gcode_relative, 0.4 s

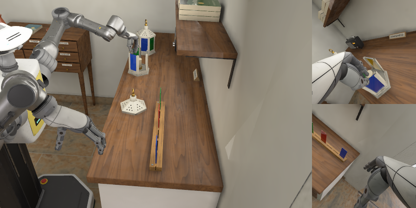R 405 -389 1179, 0 0 -100, 100 0 0, 104, tips 9 -10 133, 25 112 135, 7 113 135, -11 113 131. L 527 558 1062, 5 5 -100, -67 -74 -7, 5, tips 17 -40 134, 25 -61 135, 7 -60 135, -11 -46 60. Base. Camera 583 -923 1703, 6 82 -58, 100 -4 4

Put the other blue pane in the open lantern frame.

T1 G91 G1 X-0.4 Y0.0 Z0.1
T2 G91 G1 X6.1 Y-49.5 Z31.4 A-0.4 B-0.2 C-5.4 S15.8
T2 M100 (thumb) -0.2 2.1 0.0
T2 M100 (index) 0.0 -2.2 0.0
T2 M100 (middle) 0.0 -3.3 -0.1
T2 M100 (ring) 0.0 2.4 10.0
